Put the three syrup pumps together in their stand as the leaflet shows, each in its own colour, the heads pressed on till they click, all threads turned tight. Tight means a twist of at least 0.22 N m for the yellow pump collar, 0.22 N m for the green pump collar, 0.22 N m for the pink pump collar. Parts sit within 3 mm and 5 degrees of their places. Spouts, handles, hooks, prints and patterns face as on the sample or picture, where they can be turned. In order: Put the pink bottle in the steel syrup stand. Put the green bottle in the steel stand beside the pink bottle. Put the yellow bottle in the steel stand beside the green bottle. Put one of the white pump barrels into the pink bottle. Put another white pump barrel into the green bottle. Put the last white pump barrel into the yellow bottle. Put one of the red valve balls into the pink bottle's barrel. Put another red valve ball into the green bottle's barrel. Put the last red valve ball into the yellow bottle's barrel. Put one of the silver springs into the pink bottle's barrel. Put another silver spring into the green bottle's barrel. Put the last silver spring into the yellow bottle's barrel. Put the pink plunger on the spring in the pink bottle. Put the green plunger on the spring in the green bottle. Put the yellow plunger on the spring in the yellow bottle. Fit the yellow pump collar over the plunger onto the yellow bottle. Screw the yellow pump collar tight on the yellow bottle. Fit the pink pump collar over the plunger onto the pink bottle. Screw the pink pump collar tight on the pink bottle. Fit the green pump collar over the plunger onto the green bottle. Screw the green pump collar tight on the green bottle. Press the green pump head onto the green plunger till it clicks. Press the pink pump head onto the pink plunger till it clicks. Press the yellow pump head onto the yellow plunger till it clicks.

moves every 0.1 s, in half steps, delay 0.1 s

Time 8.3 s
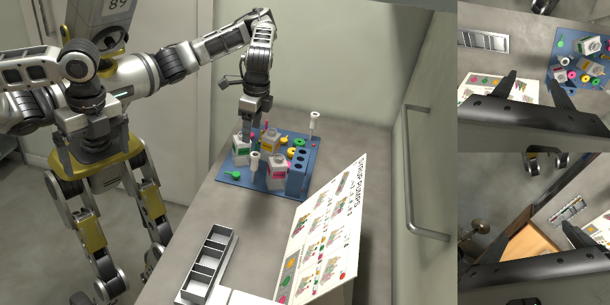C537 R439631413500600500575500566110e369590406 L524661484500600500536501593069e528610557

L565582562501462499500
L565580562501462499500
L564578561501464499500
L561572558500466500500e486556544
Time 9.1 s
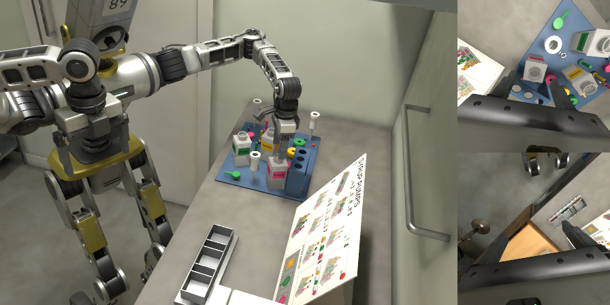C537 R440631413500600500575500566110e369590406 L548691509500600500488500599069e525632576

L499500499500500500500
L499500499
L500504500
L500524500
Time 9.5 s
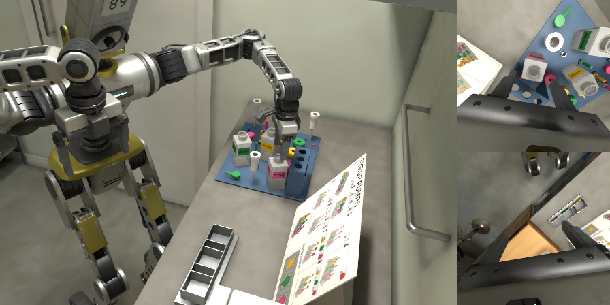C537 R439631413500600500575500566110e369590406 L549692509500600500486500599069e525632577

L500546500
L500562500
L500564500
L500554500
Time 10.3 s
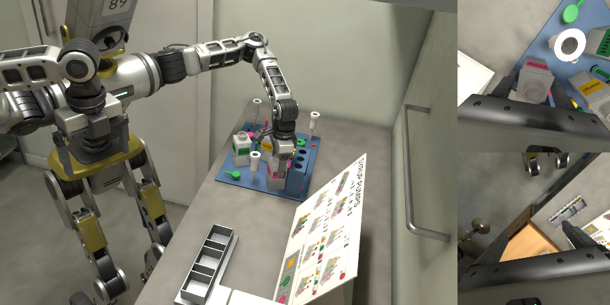C537 R439631413500600500575500566110e369590406 L549709509500600500486500599069e526634574

L500500500500500500482
hold
hold
hold
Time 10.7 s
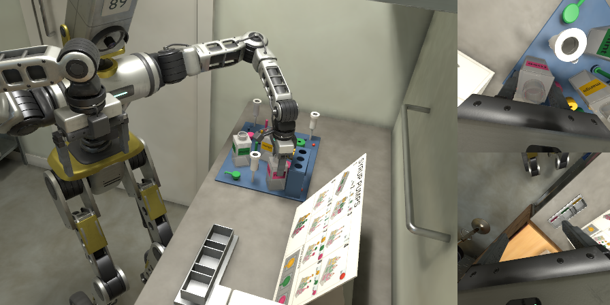C537 R439631413500600500575500566110e369590406 L549709509500600500486500599054e526634574

hold
L500500500500500500495
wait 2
L491474503
L483444505
L483418502
L487402495
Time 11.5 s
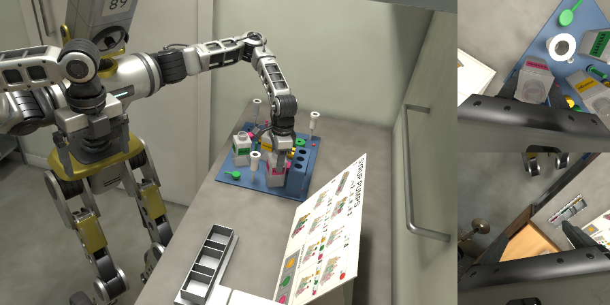C537 R440631413500600500575500566110e369590406 L547704509500600500486500599054e525634577

L489384488500502500500
L486380477500504500500
L471404447500508500500
L454440414499510499500
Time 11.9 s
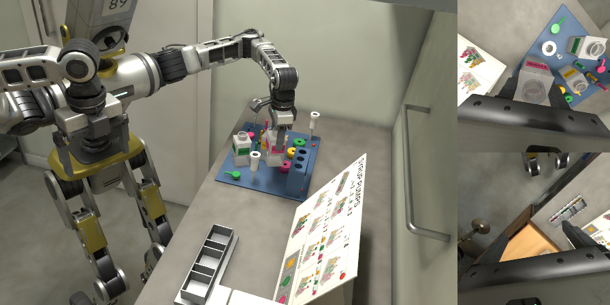C537 R439631413500600500575500566110e369590406 L544680507501600499488501599054e525631577

L443482394497512497500
L437514388496514498500e527458404
L437528386496516498500
L436530384494516497500
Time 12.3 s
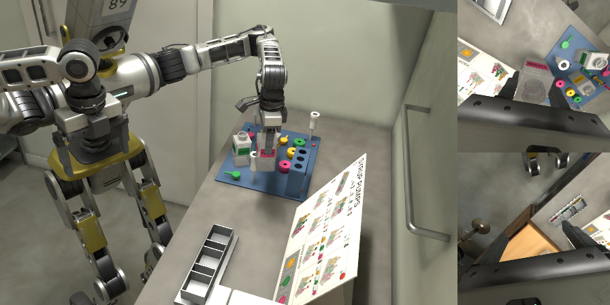C537 R439631413500600500575500566110e369590406 L533674486502600498496502600054e531622559

L436530384494514497500
L437530383496514498500e500486378
L437530383496514498500e490492377
L437530383494514497500e478498377
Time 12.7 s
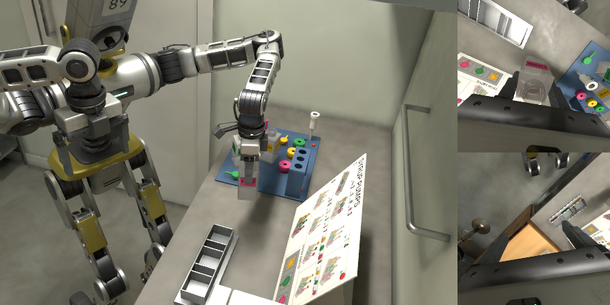C537 R439631413500600500575500566110e369589406 L520680461504600496508504600054e534617534

L437528383494516497500
L439528384494516497500
L439530384494514497500
L437530383494514497500
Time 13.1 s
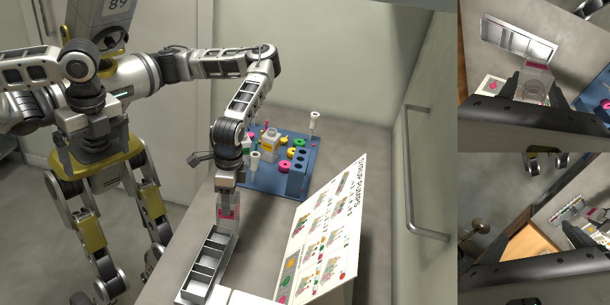C537 R439631413500600500575500566110e369590406 L506686437505600493519506598054e527619507

L439528384494514497500
L443528391494514497500
L458526416494510497500
L476524446496506498500
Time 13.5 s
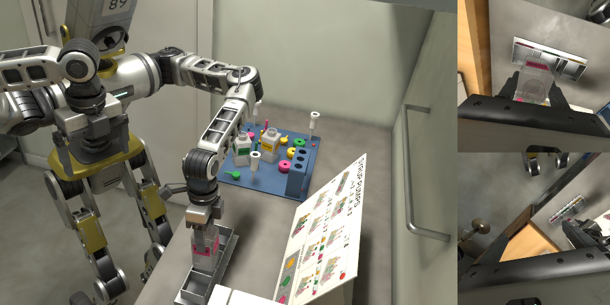C537 R439631412500600500575500566110e369590406 L493692412506599490529508595054e513625485

L492514474497504500500
hold
L501500499
hold
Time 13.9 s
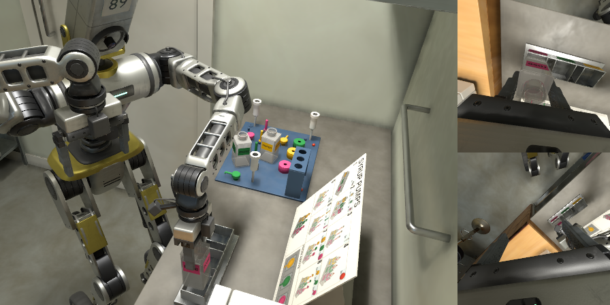C537 R439631413500600500575500566110e369590406 L489695405506599488532510594054e508628479

L501502499
L501514499
L501524501
L498518507
L497506508
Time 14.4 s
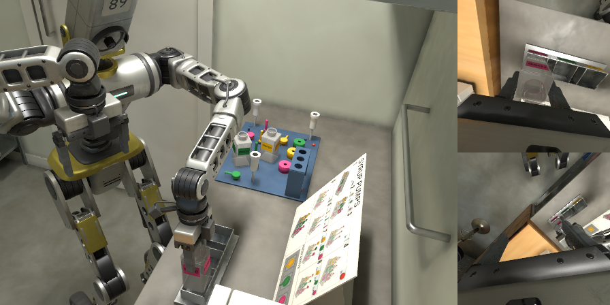C537 R439631413500600500575500566110e369590406 L489698405506599488532510594054e508630479

L498502504503500500500
L501502499507500502500
L504506493514500506500
L506510489521500510500
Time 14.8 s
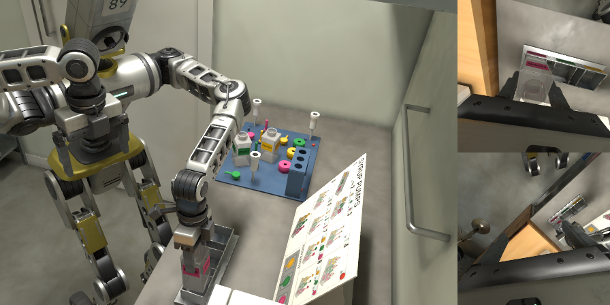C537 R439631412500600500575500566110e369590406 L489699406505599490532508594054e508630479

L504510490515500507500
L502508496
L501504499
hold
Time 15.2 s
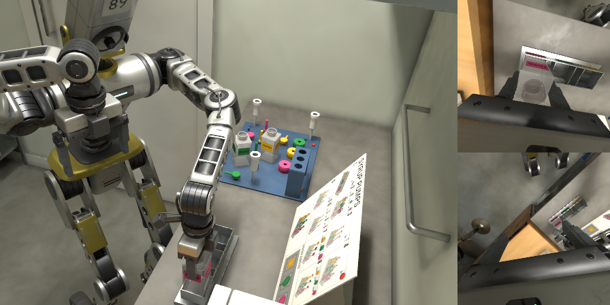C537 R439631412500600500575500566110e369590406 L490701404500600500531500595054e502634474

hold
hold
L499516499500500500490
L500532497
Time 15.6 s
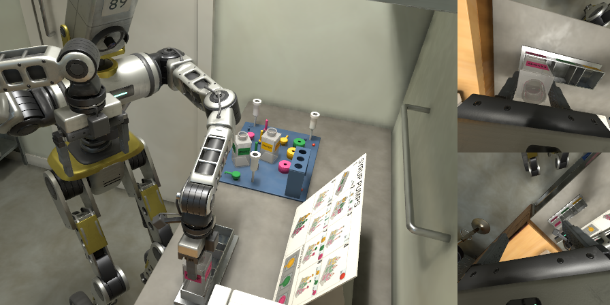C537 R439631413500600500575500566110e369590406 L490701404500600500532500595054e502635474

L500534500
L501524499
L500514500
L500504500500500500514
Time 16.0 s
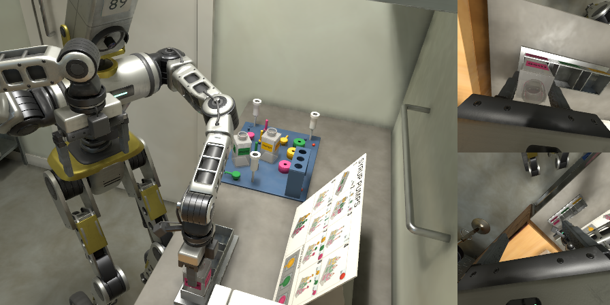C537 R439631413500600500575500566110e369590406 L490708404500600500532500595054e501638474

hold
hold
hold
L500496500
L500474500
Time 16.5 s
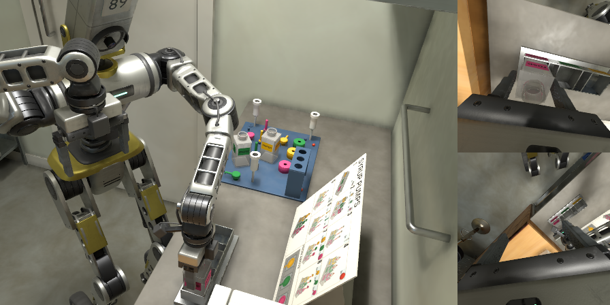C537 R439631413500600500575500566110e369590406 L490708404500600500532500595068e500639474

L500448500
L500428500
L504422507
L520432541500496500500e546446536
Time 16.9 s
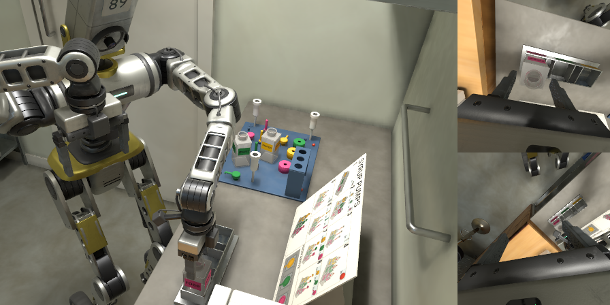C537 R439631413500600500575500566110e369590406 L490696404500600500532500595068e501633474

L541448580500490500500e579446568
L553470604501486501500e590458591
L553488613501484501500
L550500618501484501500
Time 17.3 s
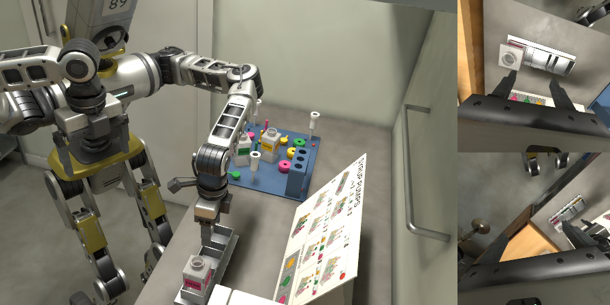C537 R440631413500600500575500566110e369590406 L499686421500600499524501597068e515623487

L548506620503486500500
L547508621503486500500
L543508623501484501500
L539508624500484500500
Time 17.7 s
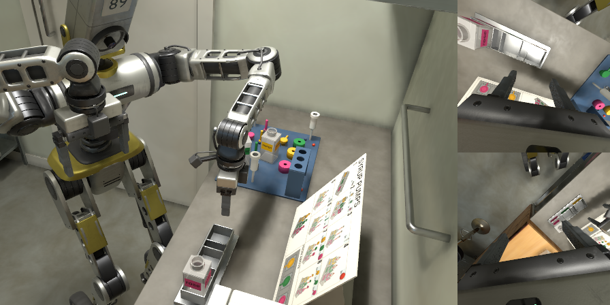C537 R439631412500600500575500566110e369590406 L509687447500600500514500599068e529620511

L536508624500486500500e522502623
L531510625503486500500
L529508625503484500500
L524508626501484501500
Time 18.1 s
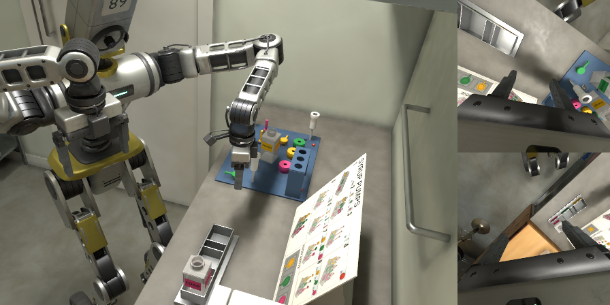C537 R439631413500600500575500566110e369589406 L516689473501600500503500600068e535621538

L521508626501484501500
L517508628503486500500
L514508628503486500500
L510508629500484500500
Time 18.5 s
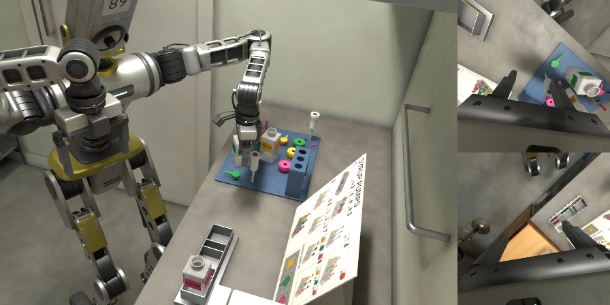C537 R439631413500600500575500566110e369589406 L520690500500600500492500600068e529629568

L507508629500484500500
L505508626503486500500e389576607
L502508617503488500500e385572583
L500508592501490501500e403540560
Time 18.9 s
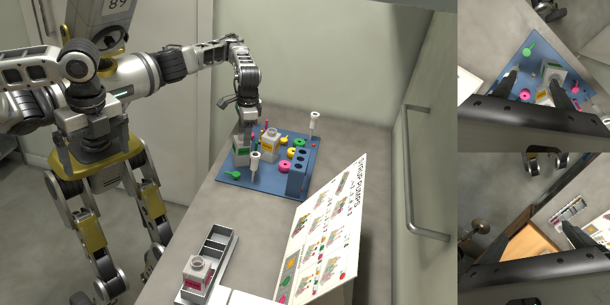C537 R439631413500600500575500566110e369589406 L521691527500600499481501598068e508644595

L500504566503492500500e431508538
L501502535
hold
hold
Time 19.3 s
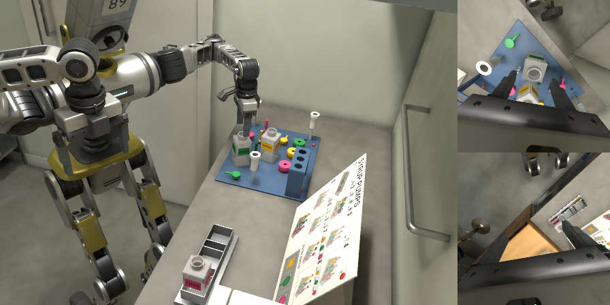C537 R439631413500600500575500566110e369589406 L521692538500600500476500597068e493649604

L501500501
hold
L500504500
L501524499
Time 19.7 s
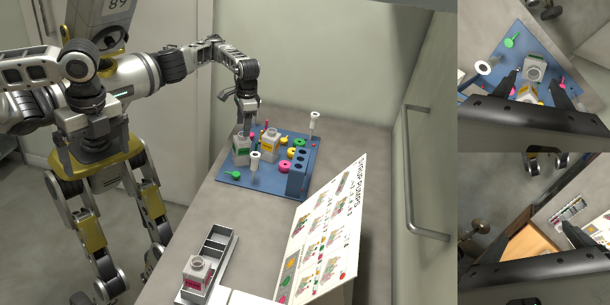C537 R439631413500600500575500566110e369589406 L521692539500600500476500597068e492649604

L503546500
L501562501
L500566500e497502500
L500554500e500502500
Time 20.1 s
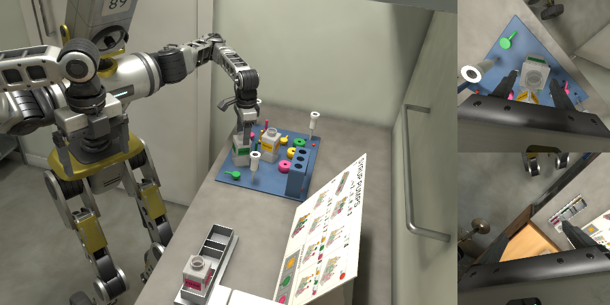C537 R439631413500600500575500566110e369589406 L521703539500600500476500597068e492648604

L500538500e500500500
L499520501
hold
hold
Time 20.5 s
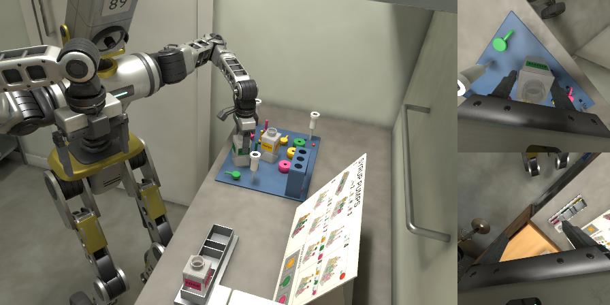C537 R439631413500600500575500566110e369590406 L521710539500600500476500597068e492648604

L500498500500500500483
hold
hold
hold
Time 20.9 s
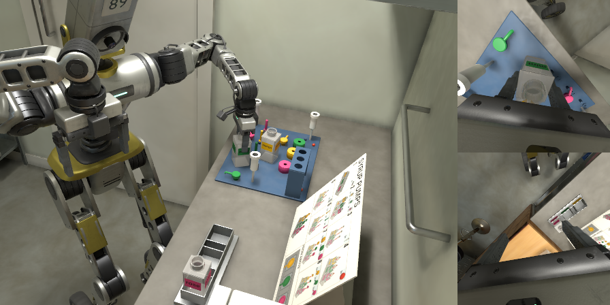C537 R439631413500600500575500566110e369590406 L521709539500600500476500597054e492648604

hold
L500500500500500500495
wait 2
L502472493
L502438484500502500500
L502408468500504500500e537498484
L504390452499506499500e563492465
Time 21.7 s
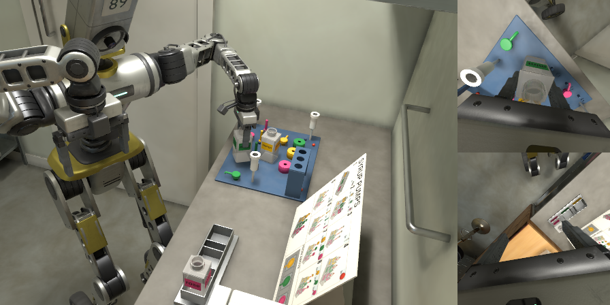C537 R439631413500600500575500566110e369590406 L521701536500600500477500597054e493648604

L504382441499508499500e583476448
L503388431499510499500
L500416408499512499500
L498450385499516499500
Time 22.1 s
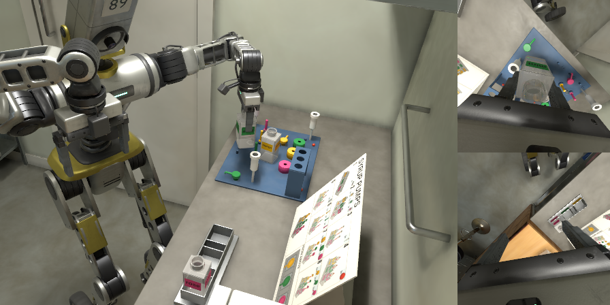C537 R439631413500600500575500566110e369590406 L522677523502600499483502599054e509643594

L494482370497518497500
L490506365496518496500e567436383
L483524367494518497500
L479532368494518497500
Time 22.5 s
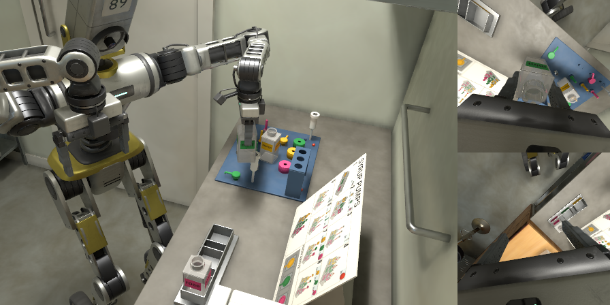C537 R439631413500600500575500566110e369590406 L521674495504600498496503600054e528629571

L473538371494518497500
L469538372494518497500
L464538373494518497500e505490370
L460538375494518497500e493496368
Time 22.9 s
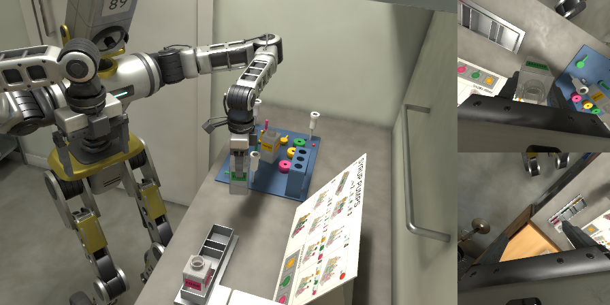C537 R439631413500600500575500566110e369590406 L514681468505600494510505599054e535623543

L453536376494520497500e483506372
L447536379494520497500e473516376
L446536383494518497500e463516383
L447536390496516498500
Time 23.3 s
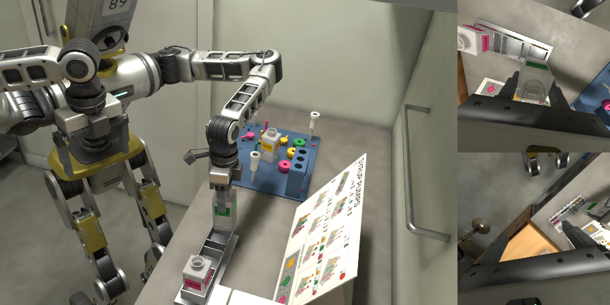C537 R439631413500600500575500566110e369589406 L504689441506599491524507597054e531623515

L458532416496512498500
L473528446496508498500
L489516474
hold
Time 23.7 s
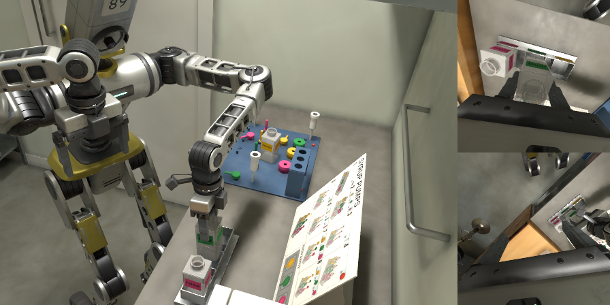C537 R439631412500600500575500566110e369589406 L496695426506599488531509595054e524627497

hold
hold
L501514499
L500524500
L497518506
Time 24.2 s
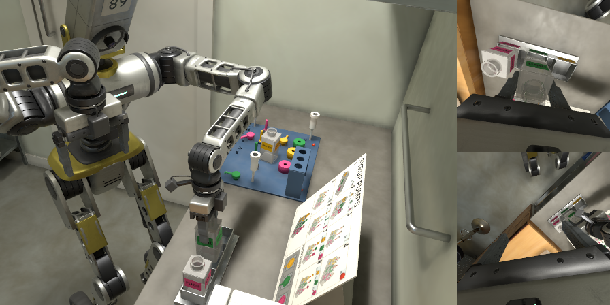C537 R439631413500600500575500566110e369589406 L496696425506599488531510595054e523628496

L497504508
L500500506501502501500
L501502499506500503500
L503506492515500507500
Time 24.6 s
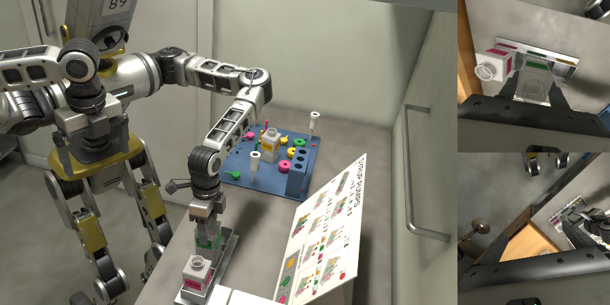C537 R439631413500600500575500566110e369589406 L496699426506599488532510594054e524629496

L505510487521500510500
L504510490515500507500
L503508494
L501504499
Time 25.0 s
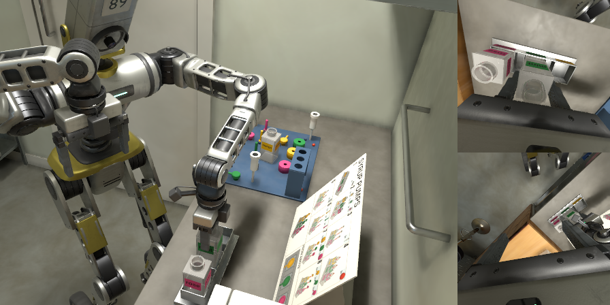C537 R440631412500600500575500566110e369589406 L497700424500600500532500595054e520632491

hold
hold
L501518499500500500490
L501532499
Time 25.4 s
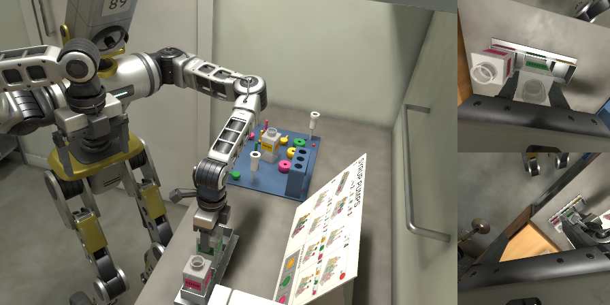C537 R439631413500600500575500566110e369589406 L497701424500600500532500595054e520632491

L499534499
L500524500
L500514500
L500504500500500500514
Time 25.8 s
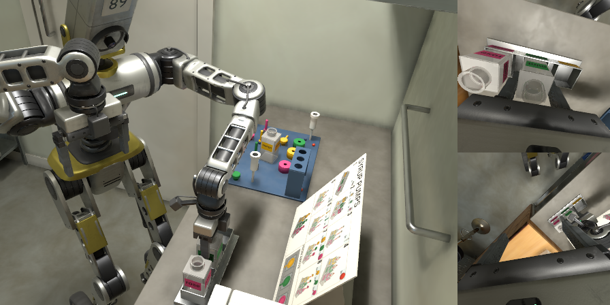C537 R439631413500600500575500566110e369589406 L497707424500600500532500595054e520636490

hold
hold
hold
L500496500
L501472499
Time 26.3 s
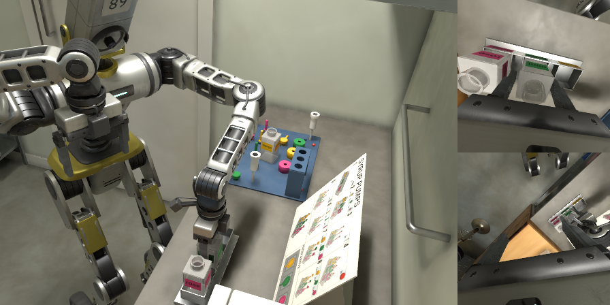C537 R439631413500600500575500566110e369589406 L497708424500600500532500595068e519636490

L500446500
L501424504
L507418516
L522428549500502500500
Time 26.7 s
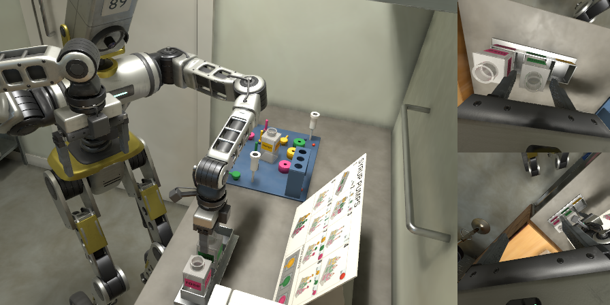C537 R439631413500600500575500566110e369589406 L497698424500600500532500595068e520631491

L534448581500504500500e545464579
L546476606500506500500e552476603
L550498618501506501500
L551508623501506501500
